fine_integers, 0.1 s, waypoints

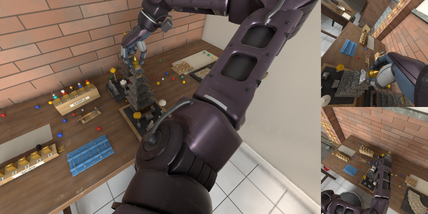R 261 -474 1060, -1 0 -100, 89 45 -1, 20, tips 13 23 104, 20 55 105, 6 56 106, -8 34 51, -18 34 46. Base. Head -75 49. Camera 70 -78 1328, 17 -63 -75, -97 -26 0
26136,-47368,106032,-16394,-26702,157,1974,1261,2304,10400,2017,5511,10488,564,5567,10569,-810,3402,5069,-1801,3368,4587,0,0,0,-13109,8520

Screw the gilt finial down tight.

26036,-47391,106105,-24756,-19279,39,446,1367,2970,10302,1907,5112,10401,481,5034,10365,-811,3487,4885,-1794,3447,4407,34,9,2,-12963,8531
